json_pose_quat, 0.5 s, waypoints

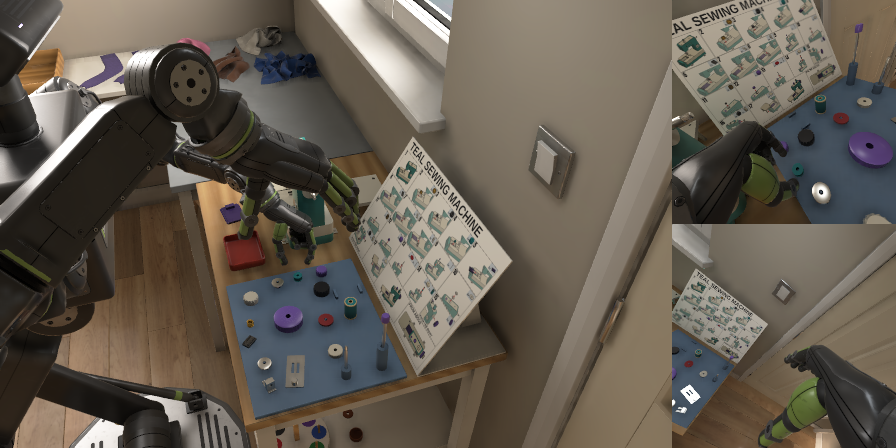R 360 -336 510, 0 0 -100, 100 0 0, 96, tips 15 -12 123, 21 106 124, 4 106 125, -13 107 122, -28 104 102. L 436 72 55, -10 -33 -94, -96 26 1, 22, tips 15 -21 124, 15 -72 125, 7 -44 74, -10 -40 66, -21 -39 60. Base. Camera 260 -835 930, 22 73 -64, 96 -30 -1
{"right": {"position": [0.360, -0.336, 0.510], "rotation": [0.001, -0.708, -0.707, 0.000], "gripper": 0.096, "thumb": [0.015, -0.012, 0.123], "index": [0.021, 0.106, 0.124], "middle": [0.004, 0.106, 0.125], "ring": [-0.013, 0.107, 0.122], "little": [-0.028, 0.104, 0.102]}, "left": {"position": [0.436, 0.072, 0.055], "rotation": [0.141, 0.598, -0.782, 0.104], "gripper": 0.022, "thumb": [0.015, -0.021, 0.124], "index": [0.015, -0.072, 0.125], "middle": [0.007, -0.044, 0.074], "ring": [-0.010, -0.040, 0.066], "little": [-0.021, -0.039, 0.060]}, "base": [0.000, 0.000, 0.000]}

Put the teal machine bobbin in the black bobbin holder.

{"left": {"position": [0.434, 0.061, 0.027], "rotation": [0.141, 0.598, -0.782, 0.103], "index": [0.014, -0.072, 0.125], "little": [-0.021, -0.039, 0.059]}}
